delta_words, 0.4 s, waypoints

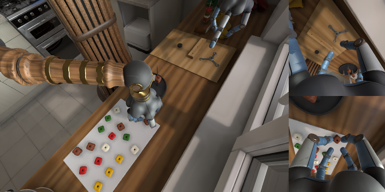R -51 553 226, -1 100 0, 42 1 -91, 41, tips 0 -31 179, 30 0 179, 0 31 179, -31 0 179. L 344 439 609, 0 100 0, 80 0 -60, 36, tips 0 28 179, 146 0 157, 0 -28 179, -146 0 157. Camera 637, -10 86 51, 99 11 0

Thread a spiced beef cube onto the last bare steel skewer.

R left 2 down 50 near 7 ccw 5 close 1t500501500i500500500m500500500r500500500 L right 0 close 1t500500500i500500500m500500500r500500500
